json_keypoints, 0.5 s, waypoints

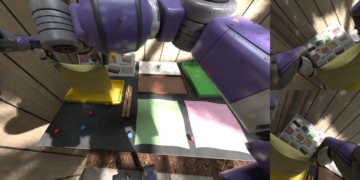R 533 60 251, 20 -5 -98, 94 -27 21, 0, tips 15 36 126, 21 51 126, 3 50 127, -13 47 122. L 589 257 251, 20 -5 -98, -94 28 -21, 0, tips 15 -37 125, 22 -50 125, 4 -48 126, -13 -47 122. Base. Camera 169 -16 482, 61 -13 -78, -21 -98 0
{"right": {"points": [509.3, 65.9, 368.0, 524.0, 62.7, 248.5, 542.7, 57.3, 252.6], "thumb": [15.0, 36.0, 125.7], "index": [21.3, 51.1, 125.9], "middle": [2.9, 50.1, 126.8], "ring": [-12.8, 46.8, 122.0]}, "left": {"points": [565.1, 263.8, 368.1, 579.9, 260.0, 248.6, 598.6, 254.4, 252.8], "thumb": [14.8, -36.6, 125.2], "index": [21.7, -49.9, 125.5], "middle": [4.1, -47.6, 125.8], "ring": [-12.8, -46.8, 121.9]}, "base": [0.0, 0.0, 0.000]}

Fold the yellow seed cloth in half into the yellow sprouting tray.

{"right": {"points": [501.8, 70.1, 403.3, 521.9, 65.1, 284.6, 540.4, 59.6, 289.7], "thumb": [16.1, 51.8, 120.8], "index": [20.3, 42.6, 122.9], "middle": [4.0, 43.9, 123.7], "ring": [-12.8, 46.7, 122.0]}, "left": {"points": [557.4, 266.7, 402.1, 578.4, 261.7, 283.6, 597.3, 256.1, 289.0], "thumb": [15.8, -51.2, 120.4], "index": [20.8, -43.9, 123.1], "middle": [4.5, -43.5, 123.8], "ring": [-12.8, -46.7, 121.9]}, "base": [0.1, -0.1, -0.001]}
